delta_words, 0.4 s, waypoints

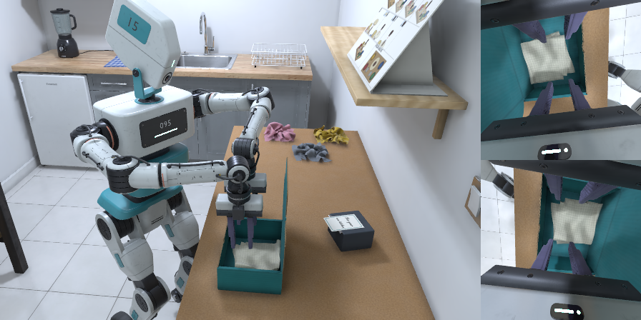R 7 768 917, 5 100 2, 99 -5 -11, 40. L 24 768 1032, 4 100 -3, -99 4 10, 40. Base. Camera 1673, 0 47 88, 100 0 0

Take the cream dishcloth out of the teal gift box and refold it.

R left 8 down 75 tipnear 1 tipleft 3 L left 7 down 74 near 10 tipaway 2 tipleft 2 B500500500
